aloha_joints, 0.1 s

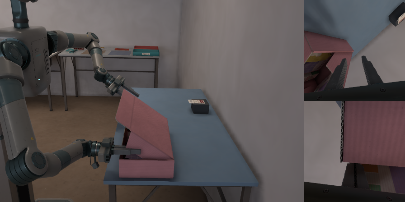R joints 29 43 -85 113 -59 -80 109, 590 -214 131, 100 -6 0, 6 100 8, 3. L joints 81 72 -124 136 -18 -51 70, 552 308 195, 84 -23 -50, 47 76 45, 43. Torso joints 818. Base. Camera 620 -1260 752, 2 94 -34, 100 -1 3
[1.409, 1.258, -2.170, 2.367, -0.309, -0.887, 1.225, 0.33, 0.504, 0.745, -1.476, 1.979, -1.037, -1.390, 1.906, 0.02, 0.818, 0.000, 0.000, 0.000]

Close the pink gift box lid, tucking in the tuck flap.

[1.608, 1.269, -2.186, 2.372, 0.091, -0.800, 0.853, 0.33, 0.505, 0.746, -1.475, 1.983, -1.026, -1.387, 1.906, 0.03, 0.818, 0.000, 0.000, 0.000]
